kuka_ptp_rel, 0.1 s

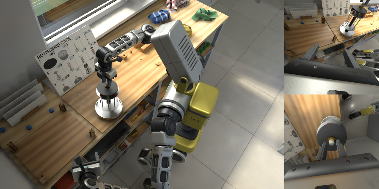R joints 109 0 -90 72 -72 96 -2, 432 69 286, 0 0 -100, -97 25 0, 30. L joints -45 59 71 103 121 -87 121, 312 460 252, 53 -62 -57, -76 -65 0, 80. Torso joints 411. Base. Camera -11 722 1276, 20 -55 -81, -90 -42 7

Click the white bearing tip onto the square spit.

R: PTP_REL {A1 1.28, A2 1.51, A3 1.08, A4 2.29, A5 1.12, A6 1.05, A7 1.26}
L: PTP_REL {A1 -0.01, A2 -0.02, A3 0.05, A4 0.10, A5 -0.02, A6 0.01, A7 0.08}
